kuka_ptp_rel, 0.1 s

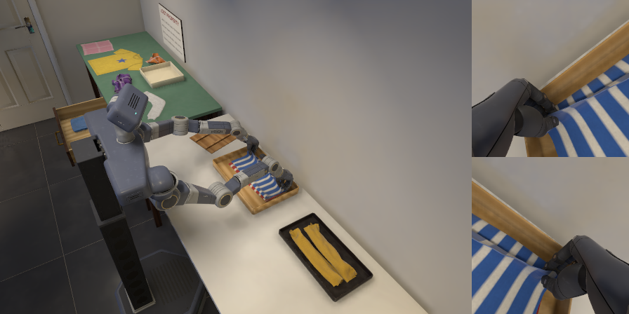R joints -6 60 -4 29 -2 -55 9, 735 -128 852, -5 0 -100, 100 0 -5, 0, tips 16 38 123, 22 50 126, 4 48 125, -13 47 122, -28 49 109. L joints 13 71 -80 30 58 -46 23, 735 175 852, -5 0 -100, -100 0 5, 0, tips 15 -42 125, 21 -54 126, 3 -48 126, -13 -47 121, -28 -49 109. Torso joints 598. Base. Camera -113 -1089 2159, 38 65 -66, 86 -50 0

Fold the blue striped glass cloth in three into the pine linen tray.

R: PTP_REL {A1 0.01, A2 0.07, A3 0.00, A4 -0.16, A5 0.01, A6 0.08, A7 -0.02}
R: GRIP(0.4)
R: SET_little({little_x 0.0, little_y 1.0, little_z 0.0})
L: PTP_REL {A1 -0.14, A2 0.02, A3 0.05, A4 -0.23, A5 0.06, A6 0.05, A7 -0.11}
L: SET_thumb({thumb_x -0.1, thumb_y 1.3, thumb_z 0.8})
L: SET_middle({middle_x -0.2, middle_y -1.3, middle_z 0.3})
